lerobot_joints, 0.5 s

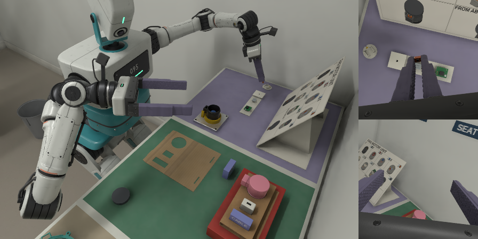R joints 49 54 0 144 -114 72 24, 444 -173 1166, 85 52 -7, 52 -83 19, 128. L joints 103 61 -83 98 -100 92 50, 550 370 950, 40 11 -91, 26 -97 0, 12. Torso joints 230. Base. Camera 660 -604 1531, -35 65 -68, 88 48 1
{"right_j1.pos": 49.0, "right_j2.pos": 54.5, "right_j3.pos": 0.2, "right_j4.pos": 143.8, "right_j5.pos": -114.3, "right_j6.pos": 71.7, "right_j7.pos": 23.8, "right_grip.pos": 100, "left_j1.pos": 102.7, "left_j2.pos": 61.3, "left_j3.pos": -82.7, "left_j4.pos": 97.7, "left_j5.pos": -100.3, "left_j6.pos": 92.3, "left_j7.pos": 49.8, "left_grip.pos": 9, "t1.pos": 229.8, "forward.pos": 0.0, "left.pos": 0.0, "turn_left.pos": 0.0}

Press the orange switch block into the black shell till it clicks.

{"right_j1.pos": 48.8, "right_j2.pos": 54.5, "right_j3.pos": 0.3, "right_j4.pos": 143.8, "right_j5.pos": -114.4, "right_j6.pos": 71.7, "right_j7.pos": 23.8, "right_grip.pos": 100, "left_j1.pos": 104.2, "left_j2.pos": 61.2, "left_j3.pos": -79.7, "left_j4.pos": 119.8, "left_j5.pos": -91.7, "left_j6.pos": 96.2, "left_j7.pos": 61.7, "left_grip.pos": 6, "t1.pos": 230.3, "forward.pos": -0.1, "left.pos": 0.1, "turn_left.pos": 0.0}
